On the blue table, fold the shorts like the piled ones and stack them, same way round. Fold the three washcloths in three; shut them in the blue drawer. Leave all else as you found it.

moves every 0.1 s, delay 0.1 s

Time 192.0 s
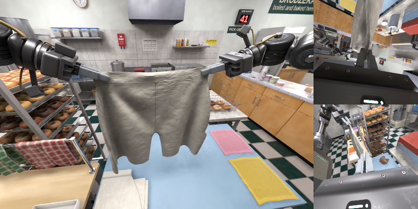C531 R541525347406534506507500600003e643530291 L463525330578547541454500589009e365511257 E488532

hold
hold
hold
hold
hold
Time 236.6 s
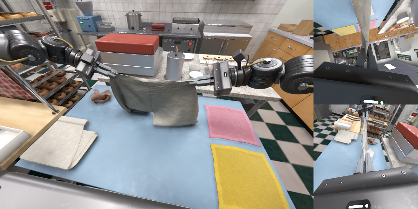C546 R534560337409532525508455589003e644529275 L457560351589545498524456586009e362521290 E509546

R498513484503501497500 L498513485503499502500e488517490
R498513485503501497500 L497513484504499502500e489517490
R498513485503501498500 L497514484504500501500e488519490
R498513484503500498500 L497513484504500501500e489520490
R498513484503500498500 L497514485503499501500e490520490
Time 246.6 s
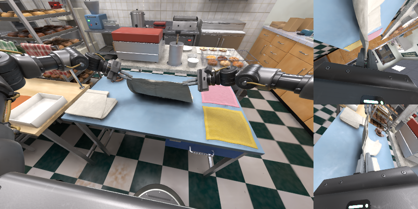C546 R539589377417543534499437577003e628539297 L462589390584552513528437572009e380538318 E509546

R498515482503499497500 L496515482504501502500
R497515481503499496500 L497514481504501502500
R497514480504499496500 L497514481504501502500
R497514480504498495500 L496514480505501503500
R497515480503498494500 L496515480505502504500e491497491
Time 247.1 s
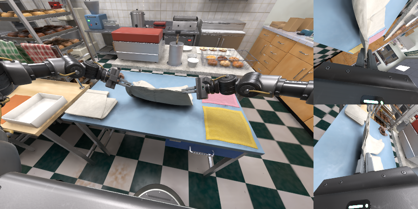C546 R538596367419546536494432573003e631540295 L461596381583554515532433567009e374540312 E509546

R497515480503497494500 L496515480506503505500e491498491
R497515480503497494500 L496515480505504505500e490503491
R497515480504497494500 L496515480505503505500e490507491
R496515480504497493500 L496515480505503505500
R496515479504497493500 L496515479506503505500
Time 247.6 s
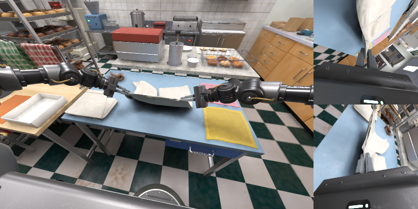C546 R536604358422552535484430569003e632540294 L459604372579559517540430559009e369541308 E509546

R497515479503497493500e498496501 L495515479506503505500
R497516479503497493500 L496515479505503505500e491507491
R497515479503497493500 L496516479505503505500e490511490
R496516479503497494500 L496516480505503504500
R496515480503498494500 L495515480505503504500
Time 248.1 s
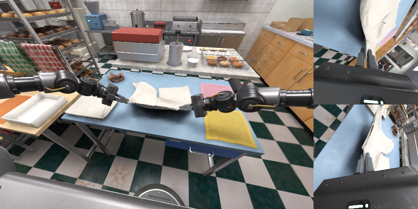C546 R534611348427559534472428564003e631539294 L457611362575564518549428550009e365544303 E509546

R497515480504497494500 L496514481505504505500
R497515480504497493500 L496515481506504505500
R497516481503496493500 L496515481506504505500
R497515482503496492500 L496515481506504505500
R497515482503496492500e497508504 L496515481506505506500
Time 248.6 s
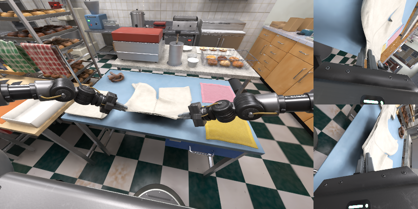C546 R532619339432564534461428558003e630540295 L455618353571567520557428540005e362546300 E509546

R497515482504496492500e498510504 L496515482506505506500e495509493
R498515482504495493500 L497515482506505506500
R498515482504495493500 L497515482506505506500
R497515482503495492500 L496515482506505506500
R497515482503495492500 L496515482506505506500
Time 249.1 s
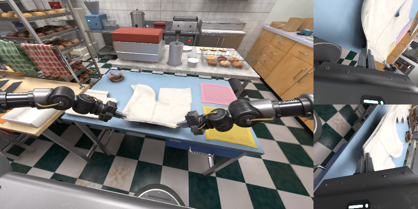C546 R531626330437570534449430550003e628545298 L454626344566572521567431527003e360550297 E509546

R497515482504495492500e491509508 L496515483506505505500
R498514483504496493500e494514506 L497514484506505505500
R499509488502497495500e496511504 L498509489504504504500
Re499504501 L499504495
R500500499500500499500 L499500499
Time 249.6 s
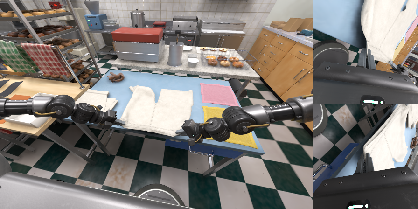C546 R530632323443575533438434543003e626549300 L453632337562575523574434516003e359552296 E509546

hold
hold
hold
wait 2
R500502497499500500500 L498503498
R500505494497500500500 L497505495
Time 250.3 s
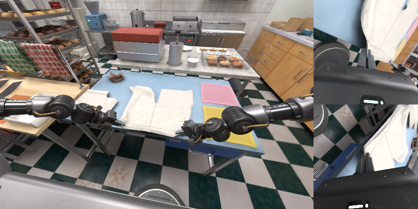C546 R530632323443575533438434543003e625549300 L453632337562575523574434516003e359552296 E509546

R499508492496500501500 L497507493
R499508493496500501500 L497507492
R500508493496500501500 L497508492
R500507493496500500500 L498508492500500500500e495508493
R500508492497500500500 L498508492
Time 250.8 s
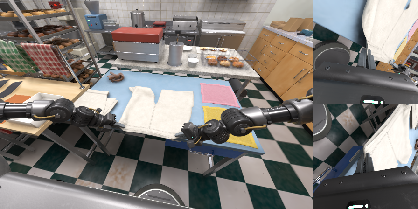C546 R529636320442576528439436547003e625552300 L451636334562575523574434516003e358555294 E509546

R499507493 L498507492
R499508493 L498507492
R500507493 L498507493
R500505495 L498505495
hold
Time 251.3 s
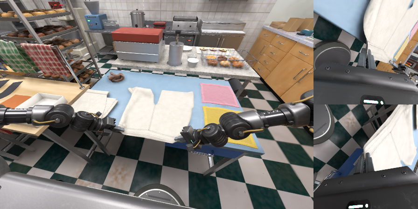C546 R528640316442577527440437548003e625556300 L451640330562575523573434516003e357558292 E509546

hold
hold
R501500500500500499510
R501500500500500499508
hold
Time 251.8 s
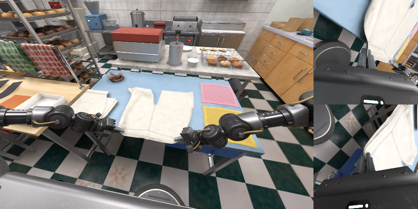C546 R528640316442577527439437548012e625556300 L451640330562575523574434516003e357558292 E509546

hold
R499499500500500500511
hold
hold
R500500500
R502499499500500500504
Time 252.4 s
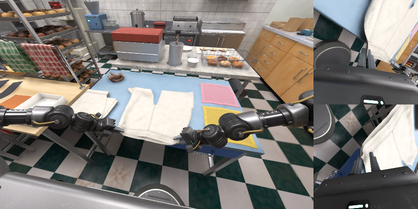C546 R528640316442577527439437549022e625555301 L451640330562575523574434516003e357558292 E509546

R508493496
R515485493500500500504
R522477490e525485480
R525473490500500500503e528485475
R523471495499504499500
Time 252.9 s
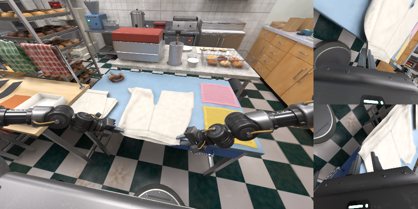C546 R535634313442577527439437549033e633550293 L451640330562575523574434516003e357558292 E509546

R518472503497509498503
R514471511496512497500
R513470517496513497503
R514470522497513497500
R515471524497513497504
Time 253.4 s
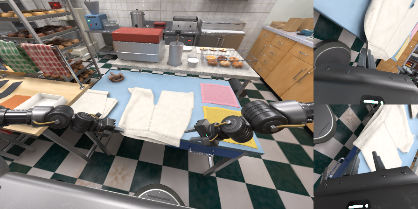C546 R544618318451581533447442562039e634534290 L451640330562575523573434516003e357558292 E509546

R514474526497513497500e487464499
R512478527496513496503
R510484526496512496500
R509489524496513497500
R509494521497514500500
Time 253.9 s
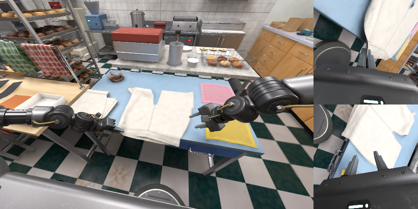C546 R549609330462585536457449574046e628520290 L451640330562575523574434516003e357558292 E509546

R509498519497516502500
R508500518497517503500
R506500517497517503500
R506500517498517503500e491495505
R505500517498518503500
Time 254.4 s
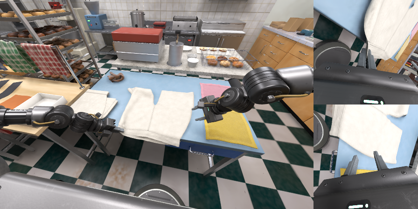C546 R552608339469586541481452586046e625519292 L451640330562575523574434516003e357558292 E509546

R506500517497518503500
R505499516497517504500
R505500516497517504500
R505500516497517503500
R505500515497517503500
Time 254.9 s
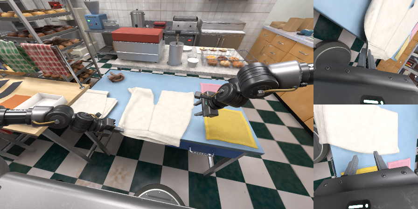C546 R555608347477586545510456589046e620517295 L451640330562575523574434516003e357558292 E509546

R505499515497517503500
R505500515498518503500
R505500515498518503500
R504500515497517503500
R505499515497517504500
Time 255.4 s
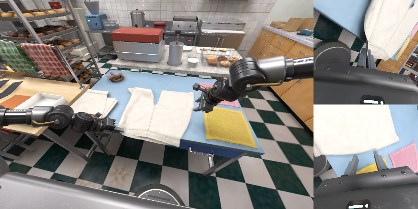C546 R557608354486588546538462584046e615517299 L451640330562575523574434516003e357558292 E509546

R504499515497517504500e487497507
R505500514497517503500
R505500514497517503500
R505500514497518503500
R505499514498518503500
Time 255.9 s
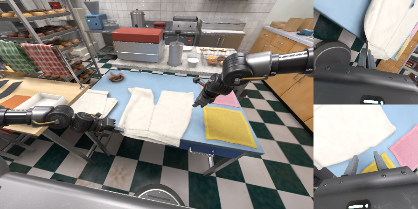C546 R560608362493589544562469572046e610517302 L451640330562575523574434516003e357558292 E509546

R505500514498517503500
R506500513500517504500
R506500513502517504500
R506500513504517504500
R506501513504518504500
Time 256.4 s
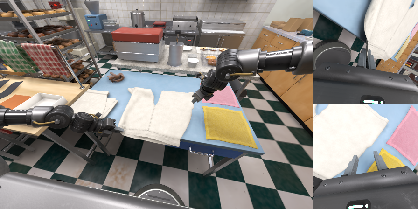C546 R562608368501590544582474551046e606519305 L451640330562575523574434516003e357558292 E509546

R506501513504518504500
R506502513504517503500
R506502513504517503500
R506502511504516503500
R504501507502511503500
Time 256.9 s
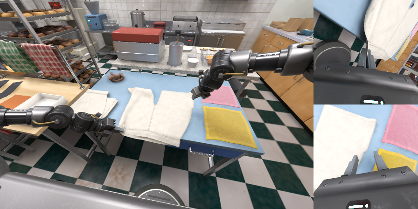C546 R565609375509587549595477523046e602522308 L451640330562575523574434516003e357558292 E509546

R501500502501505501500
hold
R500499500
hold
R502501503501503501500
